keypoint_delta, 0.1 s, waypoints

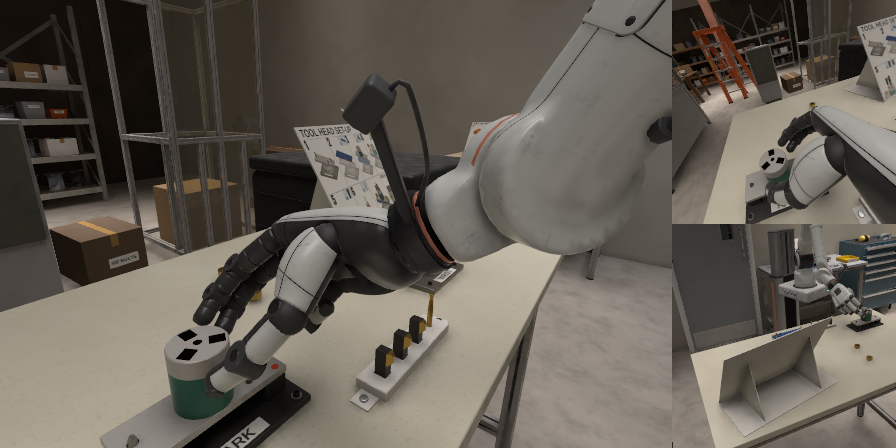R -104 200 282, -68 68 -26, -35 0 94, 69, tips 21 21 177, 34 111 178, 9 111 178, -14 57 94, -30 56 84. Base. Camera 296, 0 30 95, 100 0 0

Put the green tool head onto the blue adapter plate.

R485517495497498505501498493t500502500i500498500m500498500r500500501l500499500 B500501500
